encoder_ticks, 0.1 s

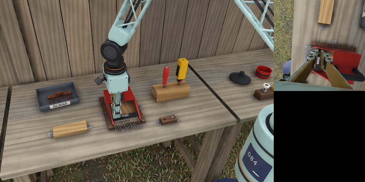R joints 34 42 112 0 26 -34, 625 -396 63, 0 0 -100, 0 -100 0, 10. Torso joints 149. Base. Camera 807 396 825, -26 -74 -61, -95 31 3
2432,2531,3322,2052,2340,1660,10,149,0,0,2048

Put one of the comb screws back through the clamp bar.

2432,2535,3323,2052,2334,1660,0,149,0,0,2048
